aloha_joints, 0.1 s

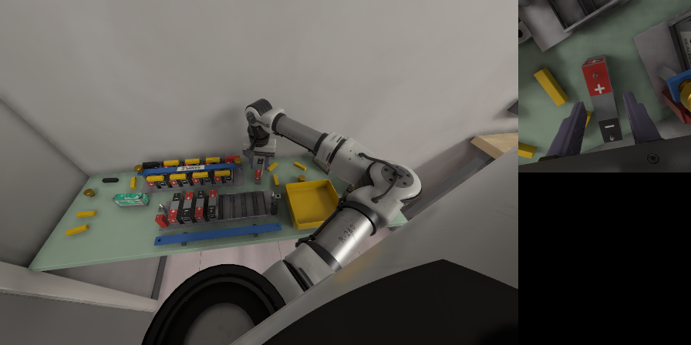R joints 85 94 -86 106 -85 93 -123, 651 -255 57, -1 0 -100, 59 81 -1, 44. Torso joints 605. Base. Head -28 48. Camera 239 -37 544, 59 -31 -75, -47 -88 0
[1.486, 1.644, -1.509, 1.858, -1.480, 1.618, -2.140, 0.40, 0.605, 0.000, 0.000, 0.000, -0.486, 0.845]

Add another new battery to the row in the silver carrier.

[1.487, 1.630, -1.529, 1.863, -1.500, 1.601, -2.139, 0.40, 0.605, 0.000, 0.000, 0.000, -0.486, 0.845]
